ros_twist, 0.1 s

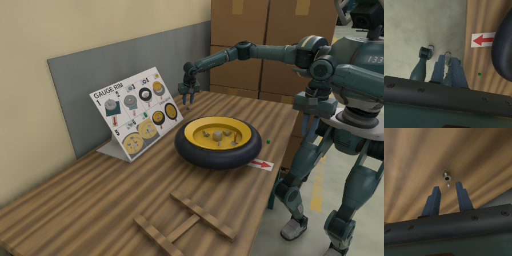R 395 -684 45, -8 -27 -96, 95 -30 1, 30. L 441 41 184, 0 -1 -100, 15 -99 1, 14. Base. Camera 1141 376 584, -52 -71 -48, -80 60 -2

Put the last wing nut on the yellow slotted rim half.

right_twist: {linear: {x: 0.007, y: 0.011, z: -0.049}, angular: {x: 0.00, y: 0.00, z: 0.00}}
right_gripper: {position: 0.030}
left_twist: {linear: {x: 0.000, y: 0.000, z: 0.000}, angular: {x: 0.00, y: 0.00, z: 0.00}}
left_gripper: {position: 0.014}
cmd_vel: {linear: {x: 0.000, y: 0.000}, angular: {z: 0.00}}
